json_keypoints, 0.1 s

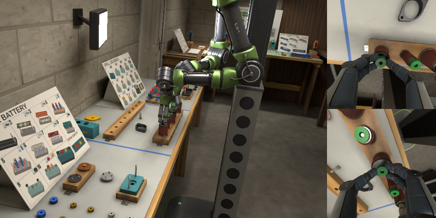R 243 11 105, -1 2 -100, -94 34 1, 15, tips 0 -17 144, 12 15 146, -12 15 146. L 240 170 105, 1 1 -100, 2 -100 -1, 15, tips 0 17 144, 12 -14 146, -12 -16 146. Base. Camera -20 1394 648, 20 -91 -36, -97 -24 8
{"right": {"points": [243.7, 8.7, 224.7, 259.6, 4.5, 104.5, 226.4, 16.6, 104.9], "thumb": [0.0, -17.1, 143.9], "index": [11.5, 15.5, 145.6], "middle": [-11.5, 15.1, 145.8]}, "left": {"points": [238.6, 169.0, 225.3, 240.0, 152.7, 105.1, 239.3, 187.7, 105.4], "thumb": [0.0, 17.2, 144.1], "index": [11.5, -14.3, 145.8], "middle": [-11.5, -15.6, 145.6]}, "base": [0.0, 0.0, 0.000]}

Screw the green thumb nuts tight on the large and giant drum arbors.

{"right": {"points": [243.2, 8.8, 224.6, 249.4, 1.9, 104.5, 236.5, 18.0, 104.7], "thumb": [0.0, -11.7, 142.0], "index": [11.5, 11.0, 144.1], "middle": [-11.5, 11.0, 144.3]}, "left": {"points": [239.0, 170.5, 225.1, 234.1, 162.2, 105.1, 244.3, 179.5, 105.1], "thumb": [0.0, 11.7, 142.1], "index": [11.5, -10.8, 144.3], "middle": [-11.5, -11.1, 144.1]}, "base": [0.1, -0.1, 0.000]}
